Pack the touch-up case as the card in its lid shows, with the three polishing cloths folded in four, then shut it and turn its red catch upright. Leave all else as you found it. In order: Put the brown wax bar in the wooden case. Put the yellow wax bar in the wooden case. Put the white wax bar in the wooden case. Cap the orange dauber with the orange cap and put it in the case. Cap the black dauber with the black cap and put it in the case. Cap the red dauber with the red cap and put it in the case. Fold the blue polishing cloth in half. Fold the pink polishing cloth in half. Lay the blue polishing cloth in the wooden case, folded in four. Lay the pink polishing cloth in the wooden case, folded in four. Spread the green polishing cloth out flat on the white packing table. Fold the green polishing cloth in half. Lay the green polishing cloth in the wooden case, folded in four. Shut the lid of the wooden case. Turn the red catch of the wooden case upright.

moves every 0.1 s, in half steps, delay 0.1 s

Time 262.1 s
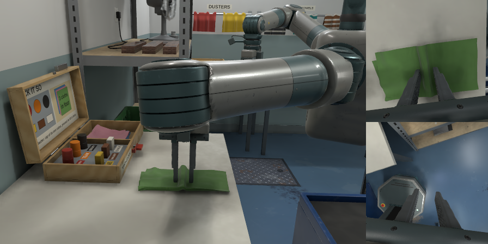C518 R570570567500600500546500589040e628493629 L503606443500600500600500496026e499525359

L502504498500500500493
L502506498
L502506498500500500495
hold
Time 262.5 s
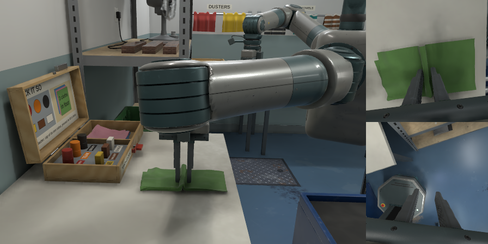C518 R570570567500600500546500589040e628493629 L503606443500600500600500496015e499525359

L502506498500500500494
hold
L502506498500500500496
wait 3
L502506498500500500497
hold
L502506498500500500497
L500506498500500500497
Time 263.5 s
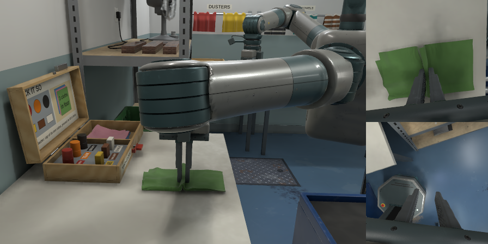C518 R570570567500600500546500589040e628493629 L503606443500600500600500496010e499525359

L500506498500500500497
hold
L502506498500500500497
L502506498500500500495
L502504498
hold
hold
L502502498
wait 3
L502488498
L502470498
L502454498
